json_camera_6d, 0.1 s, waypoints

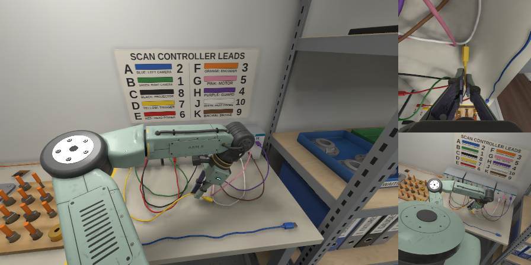R -3 207 536, -46 79 41, 8 50 -86, 3. Base. Camera 490, 0 -87 -49
{"arm": {"position": [-0.003, 0.207, 0.536], "rotation": [0.886, 0.359, 0.292, 0.081, 0.501, -0.862], "gripper": 0.003}, "base": [0.000, 0.000, 0.000]}

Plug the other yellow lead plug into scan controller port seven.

{"arm": {"position": [-0.017, 0.225, 0.505], "rotation": [0.878, 0.356, 0.319, 0.114, 0.493, -0.863], "gripper": 0.000}, "base": [0.000, 0.000, 0.000]}
